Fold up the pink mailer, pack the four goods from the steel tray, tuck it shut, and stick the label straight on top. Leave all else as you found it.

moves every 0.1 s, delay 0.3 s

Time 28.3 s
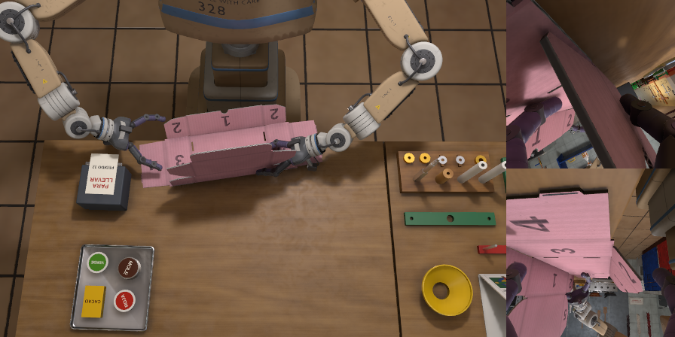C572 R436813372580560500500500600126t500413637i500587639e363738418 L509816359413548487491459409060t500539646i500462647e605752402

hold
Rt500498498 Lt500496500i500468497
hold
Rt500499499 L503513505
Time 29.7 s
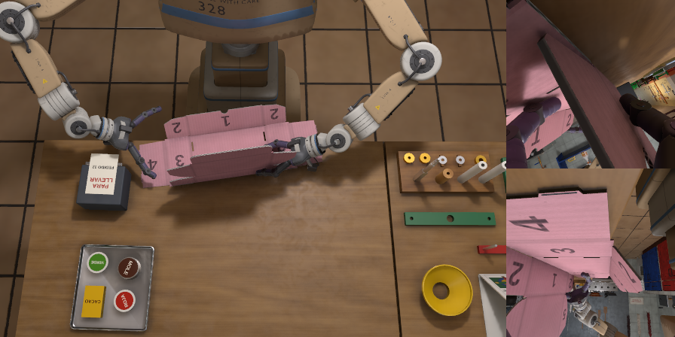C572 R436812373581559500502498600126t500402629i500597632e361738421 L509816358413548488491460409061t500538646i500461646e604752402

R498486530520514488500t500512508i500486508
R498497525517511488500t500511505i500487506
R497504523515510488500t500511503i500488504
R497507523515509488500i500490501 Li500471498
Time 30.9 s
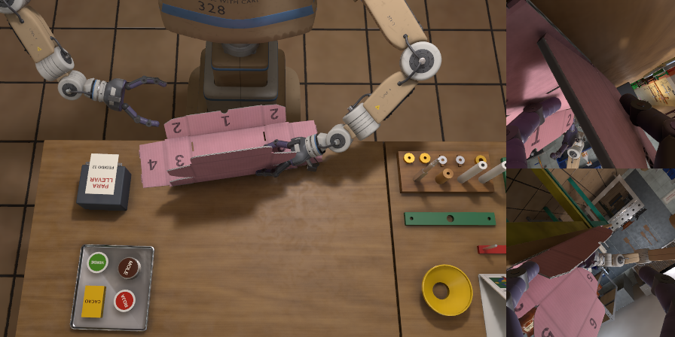C572 R434807400596524488525432569100t500441646i500558646e352743445 L509816358413548488491460409061t500539646i500461646e604752402

R559498508500500500500t500501499i500505500e512516472
R560497507t500498498i500511499
R555497507
R548497507
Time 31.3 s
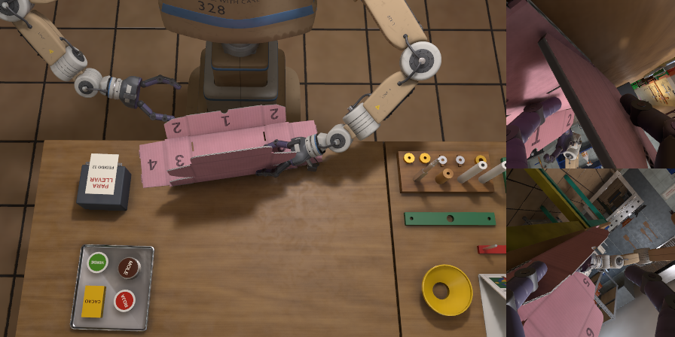C572 R451807402597523488525431568086t500445647i500548647e355748437 L509816358413548488490460409061t500539646i500461646e604752402

R543497506
R541497505
R534497503 Lt500496500
R524496500e516507483
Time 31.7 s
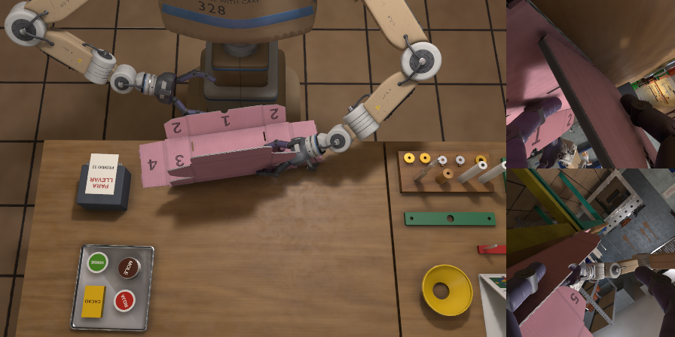C572 R471806405597523488525431568094t500444646i500555646e361755429 L509816358413548488490460409061t500539646i500462646e604752402

R516491493502500502500e511498484
R511488486503501504500e507490484 Lt500496500
R508487483506502505500
R506487481508502506500
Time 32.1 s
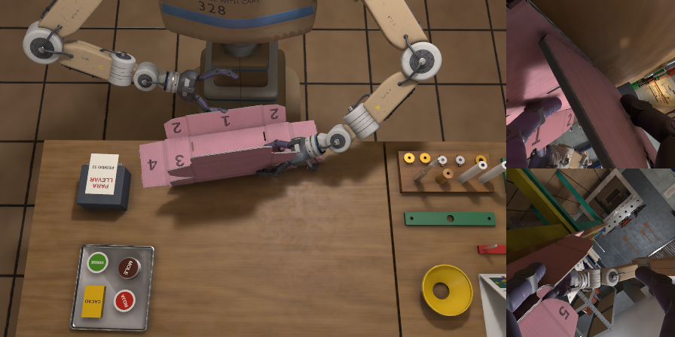C572 R487805405597523488525431568094t500444646i500555646e370762419 L509816358413548488490460409061t500539646i500462646e604752402

R506489480509503506500
R506492479509503506500
R506495477509503506500 Li500472499
R506498477509504506500
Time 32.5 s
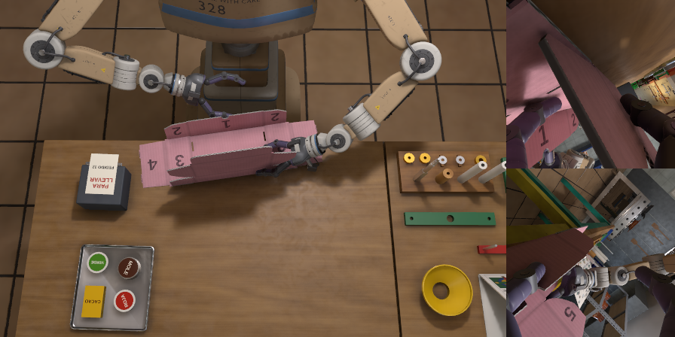C572 R490800398594532489532427560094t500444646i500555646e373755412 L509816358413548488490460409061t500539646i500462646e604752402

R506501478508504505500t500498500
R506503479508504505500
R505503484506503504500t500497500 Li500473500
R503504488504503503500t500496500
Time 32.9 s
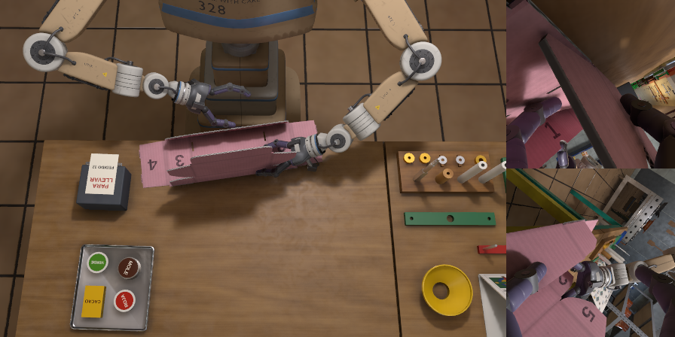C572 R493799389590542489542422546092t500446646i500555646e378750405 L509816358413548488491460409061t500539646i500462646e604752402

R501503493502502502500 Lt500495500
R500501496t500495500 Lt500495500
Li500472499
Rt500494500
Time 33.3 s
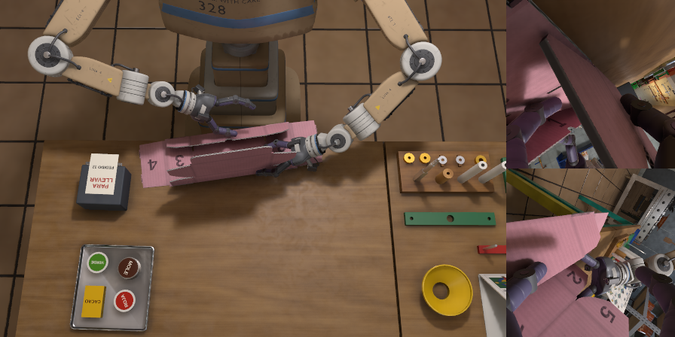C572 R494801383588547490547420538092t500446646i500555646e381749402 L509816358413548488490460409061t500539646i500462647e604752402

Rt500493499
Lt500495499
R499500500t500492499
R497498507495498498500t500492499
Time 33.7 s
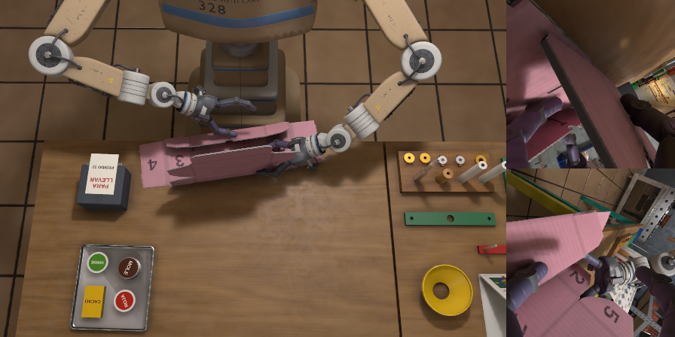C572 R494801383587548489548420536092t500446646i500555646e382748402 L509816359413548488490460409060t500539646i500462647e604752402

R493496516491496496500t500492499e487505511
R488496524488495494500t500493499e481507517 Li500472498
R484498528487494492500
R474504531486494491500t500496500
R463508529486495491500t500498500
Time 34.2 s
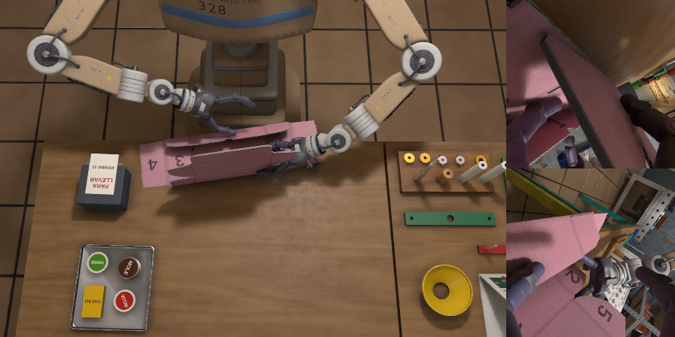C572 R493800386589545489545421542096t500443646i500555646e379749404 L509816358413548488490460409060t500539646i500462647e604752402

R455508519490497494500
R451504507495498497500t500504500
R445502498498499499500t500505500
R439501493
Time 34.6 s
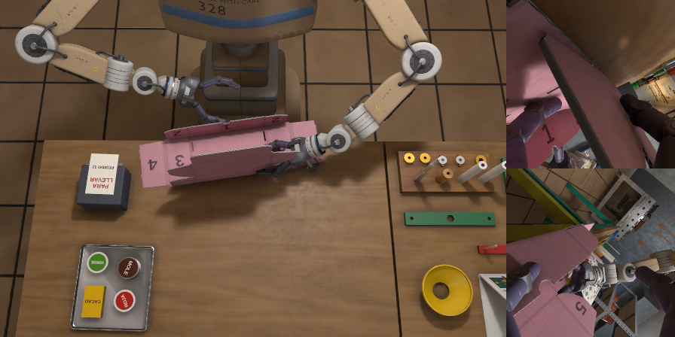C572 R480801398594531488531428562100t500438646i500555646e364753422 L509816358413548488490460409060t500539646i500462647e604752402

R436500492
R440499492t500501500
R449499492
R463498491499499502500
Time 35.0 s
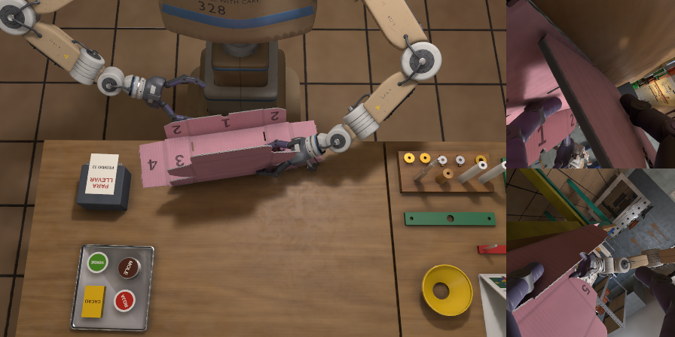C572 R455802397595529488530429564096t500443646i500555646e354744438 L509816358413548488490460409060t500538646i500462647e604752402

R478493478495500512500
R490487464490500524500e500482490
R499485452489500531500 Li500473499
R504487447490500531500
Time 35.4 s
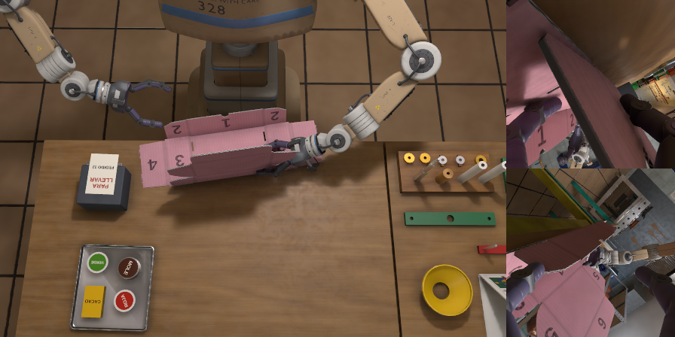C572 R435802393594532488532431565095t500444646i500555646e351740444 L509816358413548488490460409060t500538646i500462646e604752402

R510495449494502525500
R515505454498505517500
R521514457500506512500
R525521461500506509500
